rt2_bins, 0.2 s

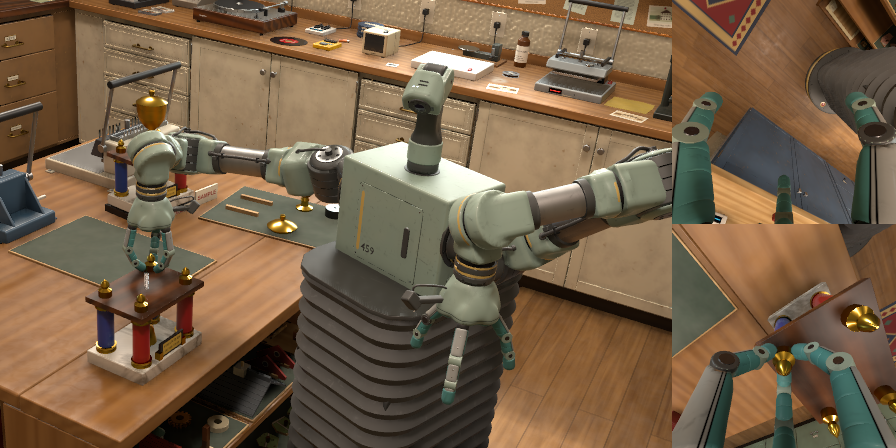R 385 -378 166, 0 0 -100, 70 71 0, 20, tips 0 -18 147, 15 10 147, -16 9 147. L 327 364 302, 0 0 -100, 0 -100 0, 142, tips 0 82 147, 71 -41 147, -71 -41 147. Base. Camera 1268 1001 1019, -65 -64 -41, -73 68 9

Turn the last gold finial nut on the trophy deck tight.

0 128 128 129 128 128 91 245 128 126 130 131 130 130 126 130 130 128 128 128 128 128 128 0 128 128 128 128 128 128 128 128 128 128 128 128
